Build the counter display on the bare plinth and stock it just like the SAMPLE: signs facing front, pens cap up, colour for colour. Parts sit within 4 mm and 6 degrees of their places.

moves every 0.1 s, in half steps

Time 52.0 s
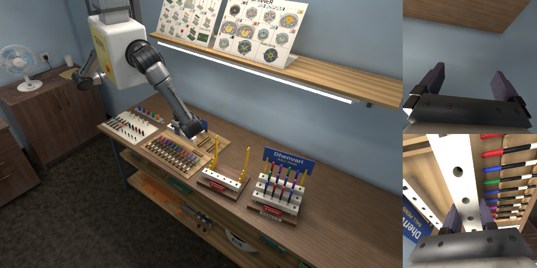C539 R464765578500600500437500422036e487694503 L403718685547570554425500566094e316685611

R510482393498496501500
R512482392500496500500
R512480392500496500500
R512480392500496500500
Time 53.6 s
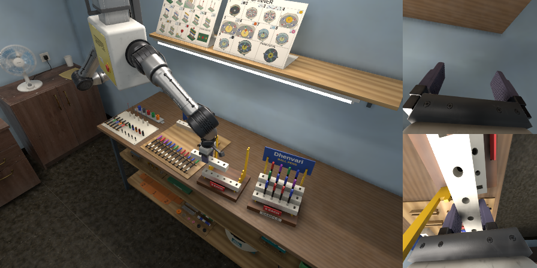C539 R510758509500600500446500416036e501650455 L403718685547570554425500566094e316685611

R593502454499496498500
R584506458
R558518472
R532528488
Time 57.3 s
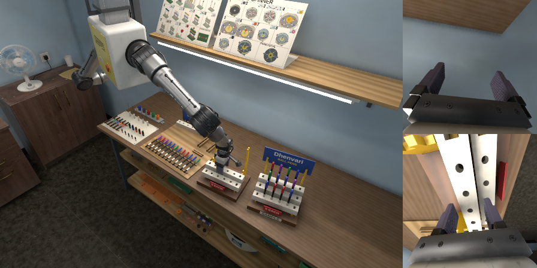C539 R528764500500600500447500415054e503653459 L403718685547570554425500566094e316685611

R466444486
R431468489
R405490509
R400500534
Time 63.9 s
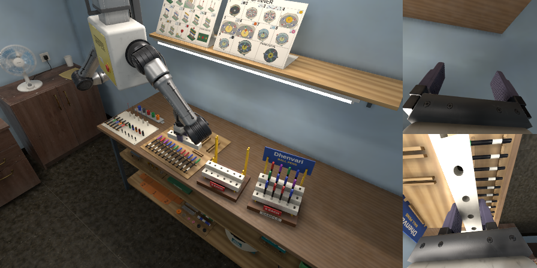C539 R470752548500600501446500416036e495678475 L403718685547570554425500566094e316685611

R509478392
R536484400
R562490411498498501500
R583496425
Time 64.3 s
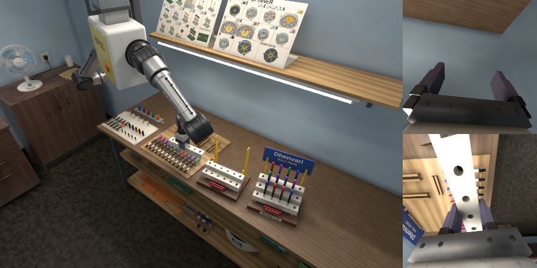C539 R477749526500600500446500416036e497661459 L403718685547570554425500566094e316685611

R595500435
R598502442
R601502443
R598502442
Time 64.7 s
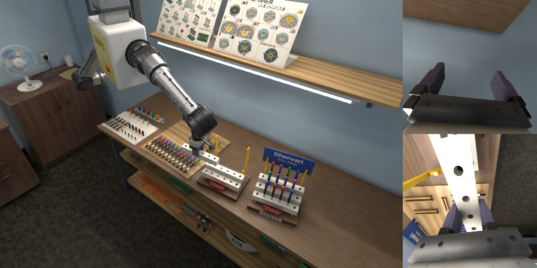C539 R497749513499600500446499416036e500648453 L403718685547570554425500566094e316685611

R600502441499498498500
R598502442
R598502449
R594506478
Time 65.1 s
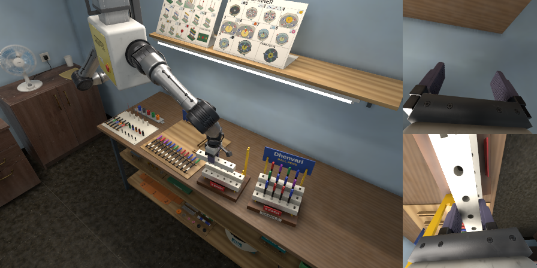C539 R518750501500600500447500415036e502641451 L403718685547570554425500566094e316685611

R590510512
R571516544e527534542
R547520552
R523524535
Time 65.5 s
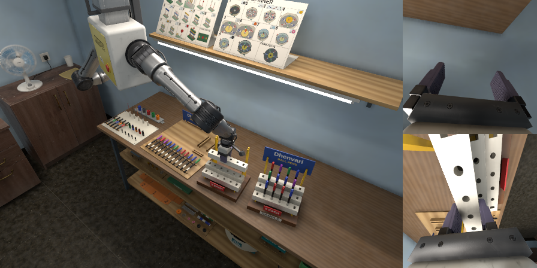C539 R533753507500600500447500415036e506647458 L403718685547570554425500566094e316685611

R505524513
R498516501
hold
hold
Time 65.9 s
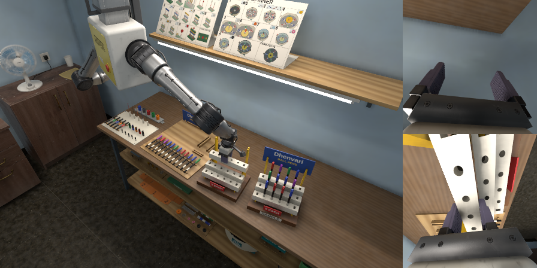C539 R534757509500600499447500415036e507651461 L403718685547570554425500566094e316685611

hold
hold
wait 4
R502510499502500499500
R502522499
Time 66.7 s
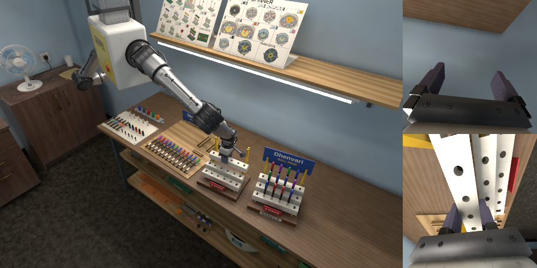C539 R534758509500600500447500415036e507651461 L403718685547570554425500566094e316685611

R500526500
R500522500
R500514500
R500506500
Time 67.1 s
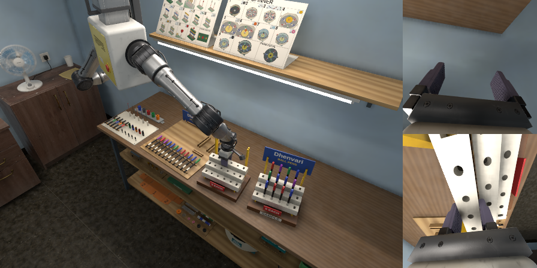C539 R534762509500600500447500415036e506654463 L403718685547570554425500566094e316685611

hold
hold
R500502500500500500518
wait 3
R500500500
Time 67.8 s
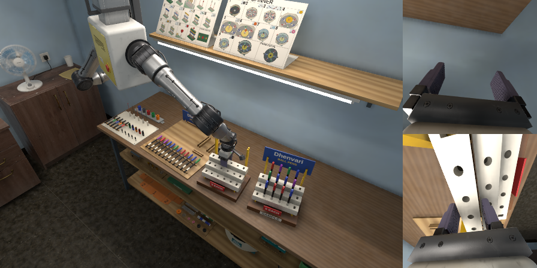C539 R534763509500600500447500415052e506655463 L403718685547570554425500566094e316685611

hold
R500490500
R500474500
R498456496
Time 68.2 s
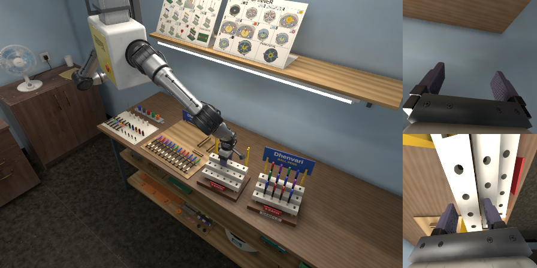C539 R534760509500600500447500415054e506653462 L403718685547570554425500566094e316685611

R492440489
R474446468500500500470
R449468441
R425490442
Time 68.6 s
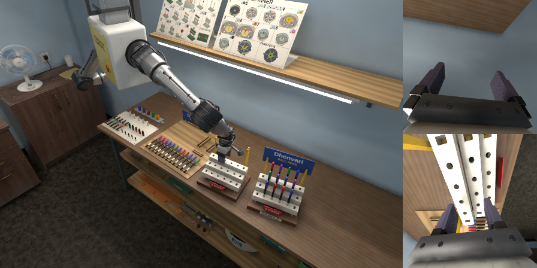C539 R529750503501600500447501415054e504643454 L403718685547570554425500566094e316685611

R409496473502502504500
R404498514
R404500541503504505500
R404502554503504505500
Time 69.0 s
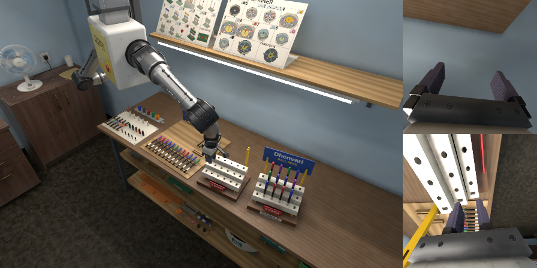C539 R509749503498600502446500416024e500641450 L403718685547570554425500566094e316685611

R406500558503504505500
R406500562503504505500
R411500562503506505500
R420502571505506504500
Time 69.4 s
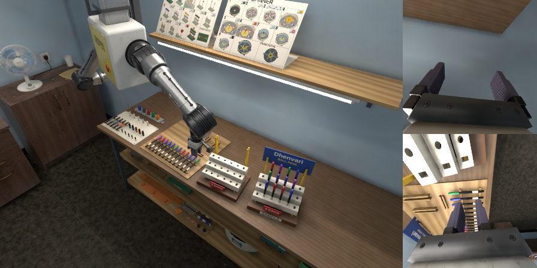C539 R489749515495600504443500418024e499650452 L403718685547570554425500566094e316685611

R433502583504504503500
R452504595502504504500e504570555
R471504605502502504500
R493504607502502504500
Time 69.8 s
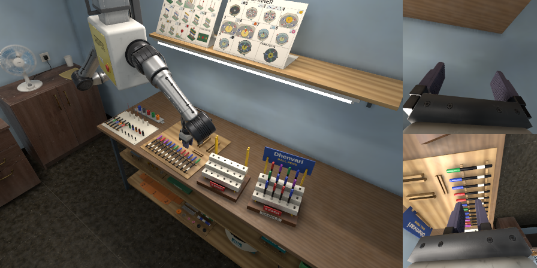C539 R478750535493600506440501420024e499664463 L403718685547570554425500566094e316685611

R502504607502502504500
R509504608501502502500
R510504610501502502500
R510504610502502504500
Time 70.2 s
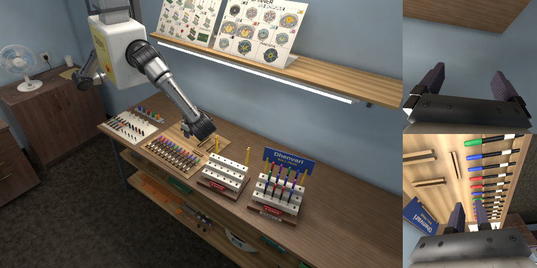C539 R479751558491599507439500421024e501676480 L403718685547570554425500566094e316685610

R509504608504502503500
R509504608503502501500
R509504608501502502500
R509504608501502502500
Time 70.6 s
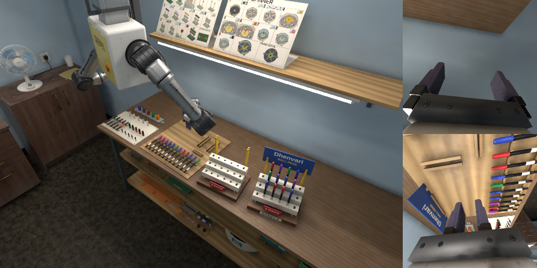C539 R481752581489599508438500422024e501684500 L403718685547570554425500566094e316685610

R511504607503504501500
R509504608
R509504608501502502500
R510504610501502502500
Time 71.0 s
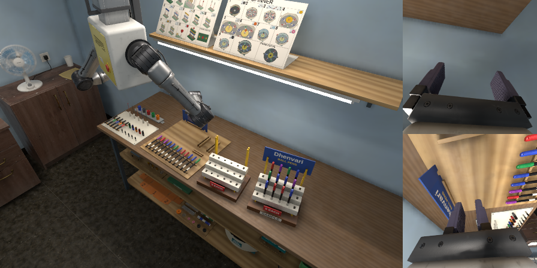C539 R483753604488599509436500423024e499687521 L403718685547570554425500566094e316685610

R509504608504502503500
R509508604
R509518595503502501500
R507526571
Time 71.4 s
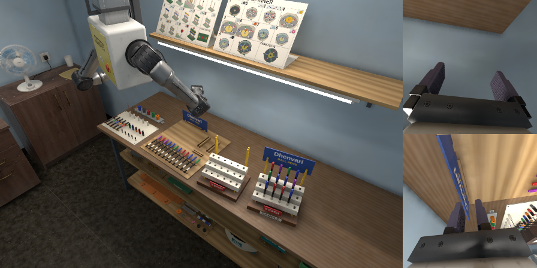C539 R485755626487599511436500424024e494687543 L403718685547570554425500566094e316685610

R503530537
R502526508
R499518498
R500508500
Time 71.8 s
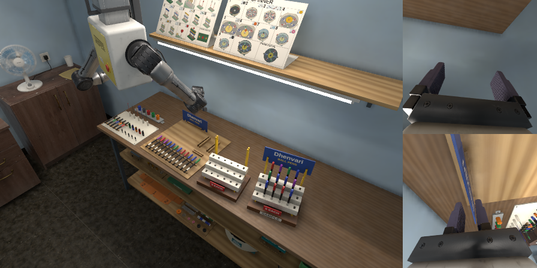C539 R485760631487598511435500424024e491687549 L403718685547570554425500566094e316685611

hold
hold
hold
R500518500
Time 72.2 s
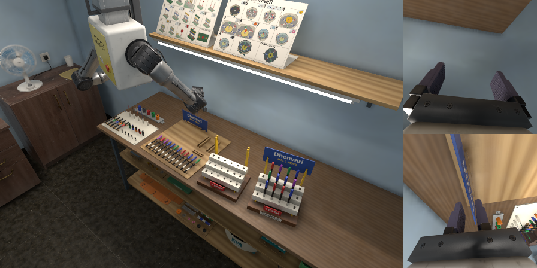C539 R486761631487598511435500424024e491687549 L403718685547570554425500566094e316685611

R500538500
R497544499
R500538500
R500528500
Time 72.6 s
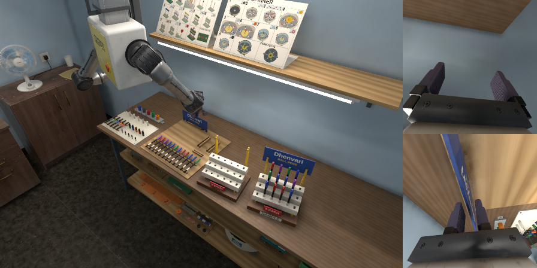C539 R486770631487598511435500424024e487688552 L403718685547570554425500566094e316685611

R500520500500500500476
R500512500
R500506500
R500502500
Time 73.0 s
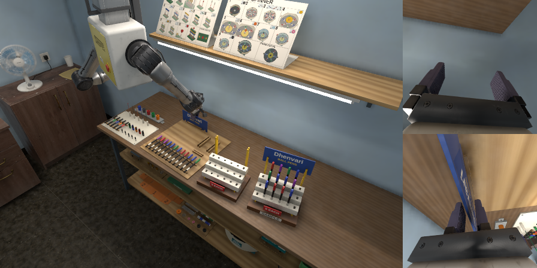C539 R485772631487598511435500424018e485688554 L403718685547570554425500566094e316685611

hold
hold
hold
hold
hold
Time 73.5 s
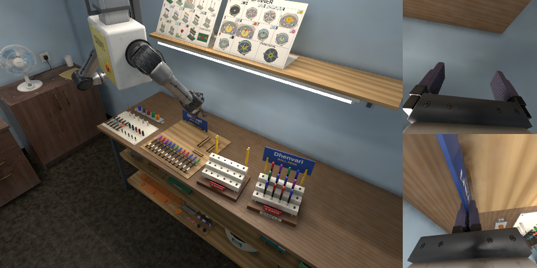C539 R485772631487598511435500424003e485688554 L403718685547570554425500566094e316685611

R502484499
R501464497
R503438489
R503422476e550488449
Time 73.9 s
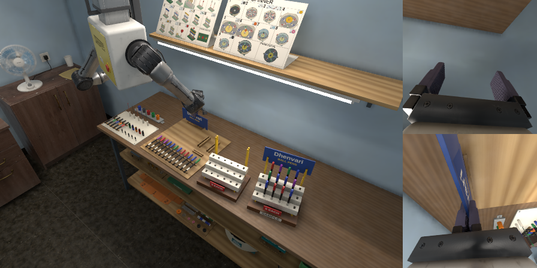C539 R486765630487598511435500424003e489688549 L403718685547570554425500566094e316685611

R507420449500498500500
R509428427
R509436414499496503500
R510436411499496503500
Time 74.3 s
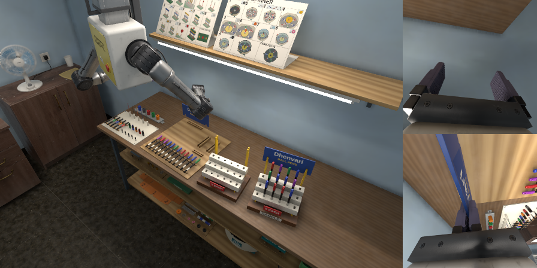C539 R487749616487598511437501423003e500685532 L403718685547570554425500566094e316685611

R513438412498496501500
R513438412498496501500
R510438411500496500500
R512438410500496500500
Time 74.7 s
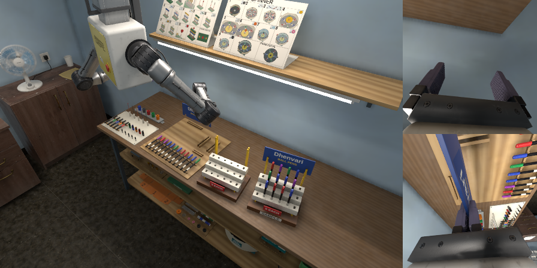C539 R490736598487599511439501421003e508680512 L403718685547570554425500566094e316685611

R512440410498496501500
R511438413499496503500
R512438415501496502500
R513438412500496500500
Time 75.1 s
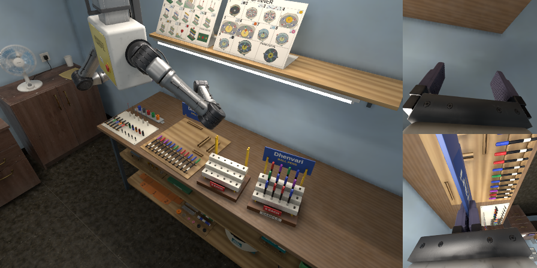C539 R492722579486598511441500419003e512671494 L403718685547570554425500566094e316685611

R516442410498496501500
R522444412498496501500
R534452410500496500500
R547464412
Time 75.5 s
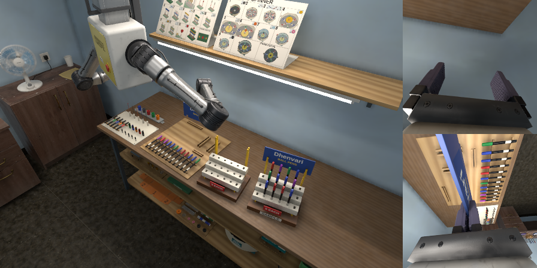C539 R497711560486598510443500418003e513657475 L403718685547570554425500566094e316685611

R559476415500498500500
R568486419500498500500
R575492423500496500500
R577496424
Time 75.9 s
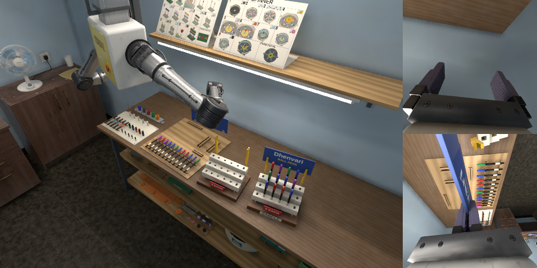C539 R511707543485598510445500416003e509642459 L403718685547570554425500566094e316685611

R576496424
R577496424500498500500
R577494424
R577496426
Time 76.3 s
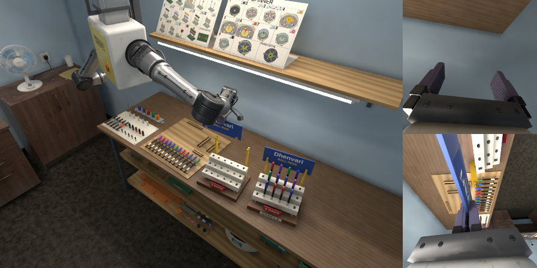C539 R528706527485598510446500416003e506631451 L403718685547570554425500566094e316685611

R569502433497498499500
R556508444
R534518466
R515524485
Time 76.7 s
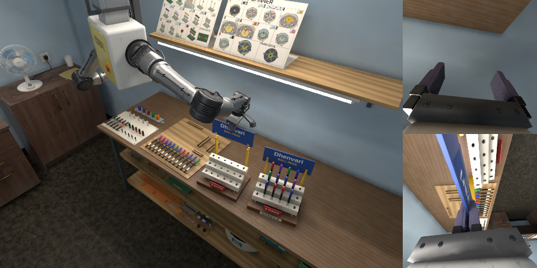C539 R539708515485598509447500415003e504629449 L403718685547570554425500566094e316685611

R502518499
hold
R500500500
hold
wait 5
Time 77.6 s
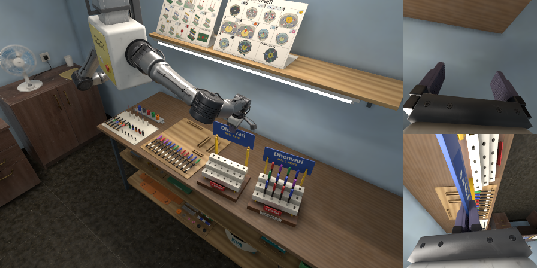C539 R540710515485599509447500415003e504630450 L403718685547570554425500566094e316685611

R500514500
R500528500502498499500
R500538500
R500538500500500500500
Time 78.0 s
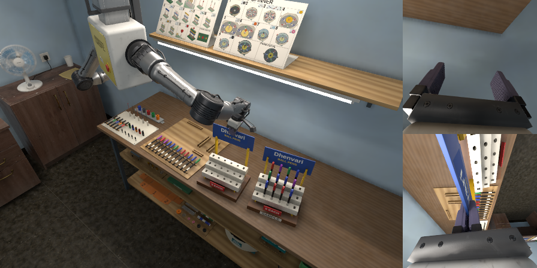C539 R540715515485598509448500415003e505632451 L403718685547570554425500566094e316685611

R500534500
R500528500
R500518500
R500510500
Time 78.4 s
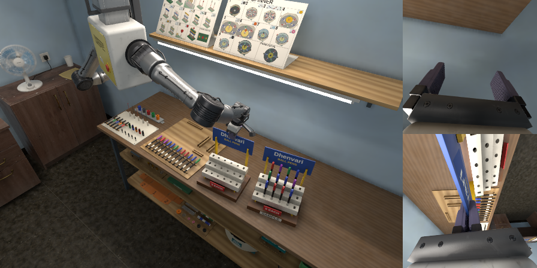C539 R540721515485598509447500415003e505636452 L403718685547570554425500566094e316685611

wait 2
R500500500
hold
R500500500500500500521 L500500500500500500460
L500500500500500500460
L500500500500500500460
hold
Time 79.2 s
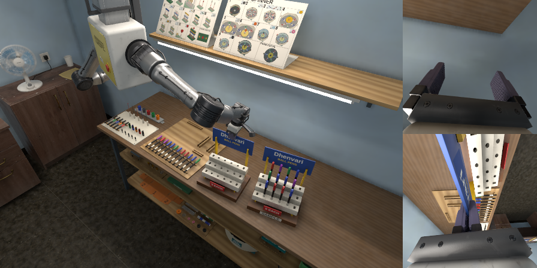C539 R540721515485598509447500415005e505636452 L403718685547570554425500566091e316685611

L500500500500500500460
L500500500500500500460
L500500500500500500460
L500500500500500500460
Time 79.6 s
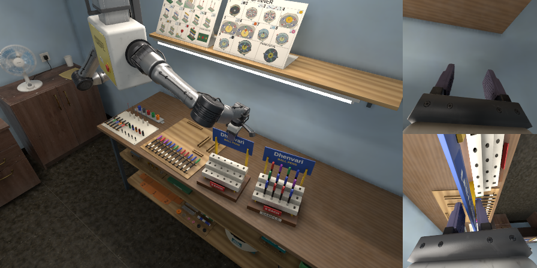C539 R540722515485598509447500415024e505636452 L403718685547570554425500566055e316685611

L500500500500500500466
hold
hold
hold
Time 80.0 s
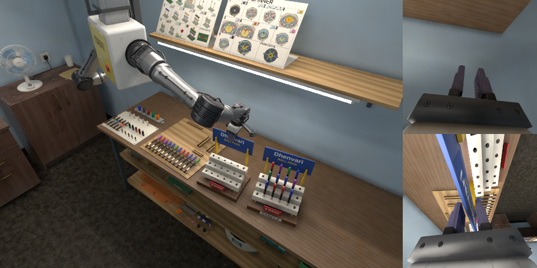C539 R540722515485598509447500415024e505636452 L403718685547570554425500566021e316685611

R500498500
R500484500
R500468500
R500456500
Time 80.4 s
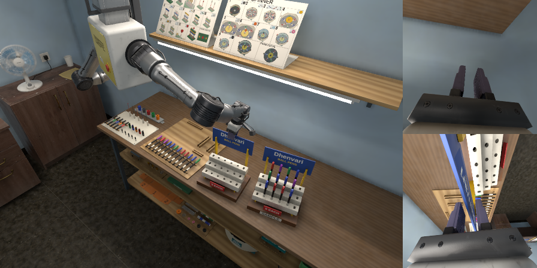C539 R540718515485598509447500415024e505634451 L403718685547570554425500566021e316685611

R498452496
R487460480
R475476461
R464490440500502500500
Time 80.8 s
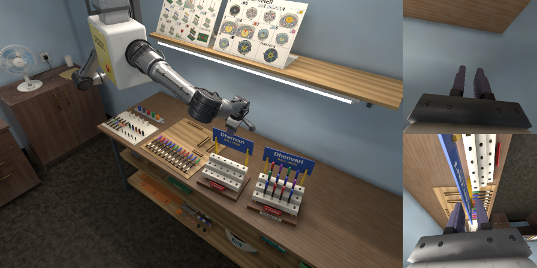C539 R537710511485599509447500415024e502626447 L403718685547570554425500566021e316685611

R455494427500506500500
R458472423496516497500
R461448426494526497500
R466432430494532497500e443404469
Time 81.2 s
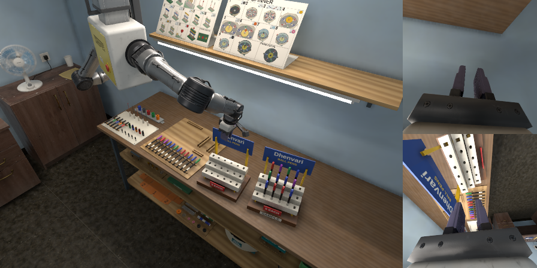C539 R529704495488599508438499421024e494609440 L403718685547570554425500566021e316685611

R466428430494532497500
R467426432495532496500
R467426432494532497500
R467426432494534497500
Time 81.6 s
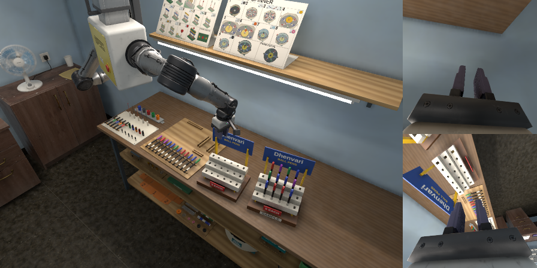C539 R521689480493600506421499438024e480588435 L403718685547570554425500566021e316685611

R468428433494534497500
R467428432494532497500
R467426432494532497500
R468430435494530497500
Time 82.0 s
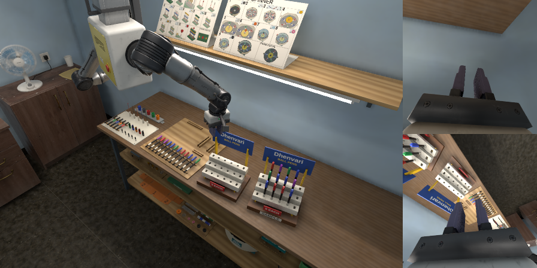C539 R514673466498600503409499459024e462571436 L403718685547570554425500566021e316685611

R471438441495528496500
R477452456496522497500
R484468470497514499500
R494484485
